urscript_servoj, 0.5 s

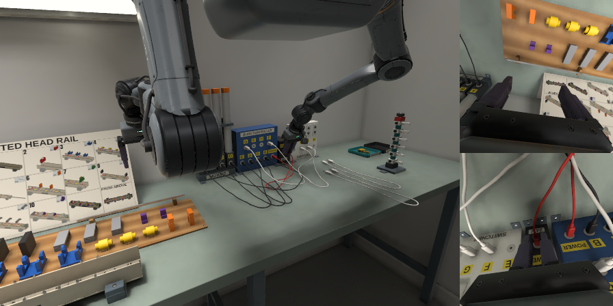R joints 12 53 -44 88 -28 -34 79, 468 -377 73, 44 -1 -90, 0 100 0, 20. L joints -26 0 0 131 34 -91 -33, 314 290 203, 25 0 -97, 0 100 0, 94. Torso joints 619. Base. Camera -411 326 428, 87 -39 -31, -42 -91 -5
servoj([0.2061, 0.9307, -0.7715, 1.5434, -0.4872, -0.5998, 1.3784]) # right
rq_move(202) # right
servoj([-0.4580, 0.0075, 0.0003, 2.2938, 0.5870, -1.5877, -0.5797]) # left
rq_move(0) # left
set_torso([0.619])
set_base([0.000, 0.000, 0.0000])

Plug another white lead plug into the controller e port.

servoj([0.1030, 1.0579, -0.7414, 1.7022, -0.4688, -0.5953, 1.4336]) # right
set_base([0.000, 0.000, 0.0002])
